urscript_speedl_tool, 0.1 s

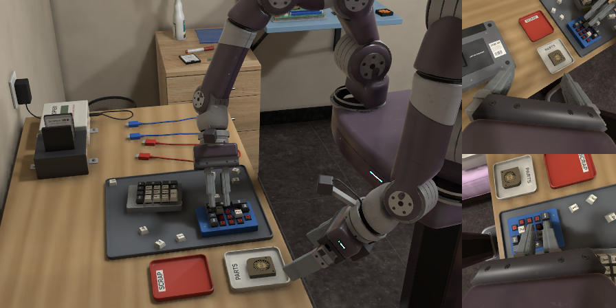R -28 733 1044, 9 79 -60, -99 0 -15, 20. L 124 654 777, -61 73 30, 48 3 88, 94. Base. Camera 791, 0 51 86, 100 0 0

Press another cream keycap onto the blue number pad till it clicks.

speedl(in_tool([-0.001, -0.002, -0.005, 0.00, 0.00, 0.00]), a=5) # right
rq_move(202) # right
speedl(in_tool([0.000, 0.000, 0.000, 0.00, 0.00, 0.00]), a=5) # left
rq_move(0) # left
set_base([0.000, 0.000, 0.00])
